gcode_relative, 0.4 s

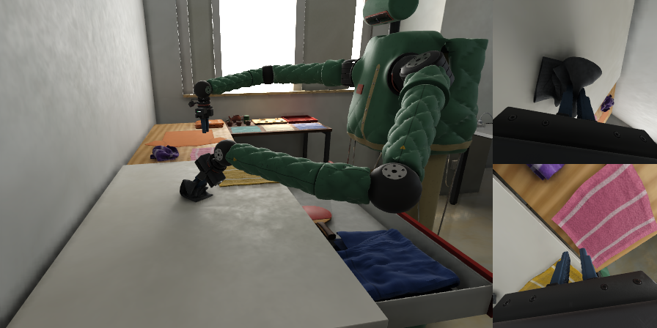R 830 -363 965, -1 0 -100, -46 -89 0, 20. L 876 147 872, 52 -52 -68, 48 -49 73, 9. Base. Camera 841 1187 1285, -14 -94 -32, -99 15 -2

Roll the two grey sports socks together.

T2 G91 G1 X-7.2 Y10.4 Z-12.8 A-4.5 B-4.7 C4.0 S5.0
